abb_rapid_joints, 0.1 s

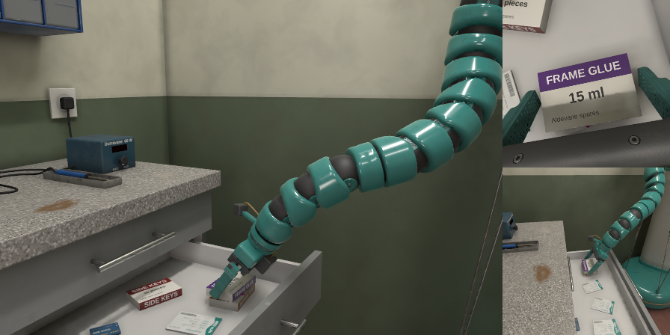R joints 37 2 -22 15 109 15 44, 625 -274 39, 41 -41 -81, -71 -71 0, 110. Torso joints 670. Camera 813 537 449, -27 -94 -19, -96 28 0
MoveAbsJ [36.5,2.1,-21.8,14.7,109.4,14.9,44.0], vmax, fine, tool0;
g_MoveTo 109.9;
Set_torso [670.1];

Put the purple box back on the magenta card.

g_MoveTo 110.0;
